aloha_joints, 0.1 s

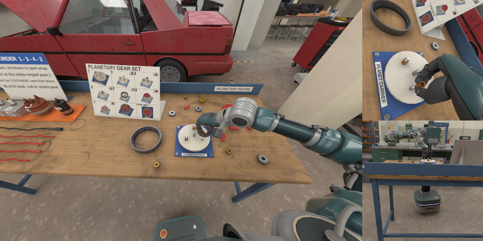R joints 55 75 -59 131 69 -58 20, 436 -171 936, 0 0 -100, 80 60 0, 6, tips 15 35 124, 24 54 125, 7 59 125, -10 43 56, -22 42 51. Torso joints 670. Base. Head -9 48. Camera 131 -18 1390, 66 -11 -74, -16 -99 0
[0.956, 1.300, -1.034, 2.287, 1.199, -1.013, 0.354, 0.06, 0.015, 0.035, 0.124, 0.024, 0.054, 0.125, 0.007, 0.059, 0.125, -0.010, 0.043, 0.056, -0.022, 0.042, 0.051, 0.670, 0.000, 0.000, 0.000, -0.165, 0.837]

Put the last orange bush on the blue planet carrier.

[0.950, 1.302, -1.037, 2.287, 1.193, -1.006, 0.353, 0.00, 0.017, 0.051, 0.119, 0.022, 0.047, 0.123, 0.006, 0.051, 0.121, -0.010, 0.043, 0.056, -0.021, 0.042, 0.051, 0.670, 0.000, 0.000, 0.000, -0.165, 0.837]
